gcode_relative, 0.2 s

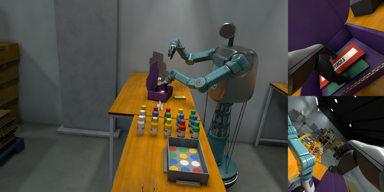R 497 -102 353, 19 54 -82, 27 77 57, 34, tips 15 22 124, 21 71 125, 4 71 125. L 557 -42 31, 0 1 -100, -95 31 0, 79, tips 15 -1 124, 21 -94 125, 4 -97 124. Base. Camera 700 1770 658, 0 -94 -34, -100 -2 6

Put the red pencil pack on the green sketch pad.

T1 G91 G1 X0.0 Y0.0 Z0.0 A0.0 B0.0 C0.0 S34.0
T2 G91 G1 X-0.1 Y0.2 Z5.0 A0.0 B0.0 C0.0 S77.2
T2 M100 (middle) 0.0 1.7 0.5
